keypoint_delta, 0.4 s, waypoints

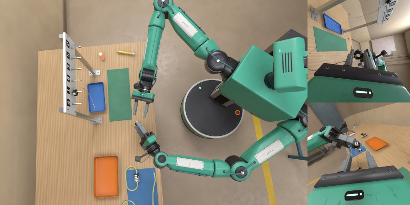R -77 1014 131, -19 23 -95, -96 17 23, 46. L -86 997 69, -56 17 81, 28 -88 38, 29. Camera 1261, 0 98 19, 100 0 0

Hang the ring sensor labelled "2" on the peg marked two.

R500499497501501500500499500 L500497502496507495502490503
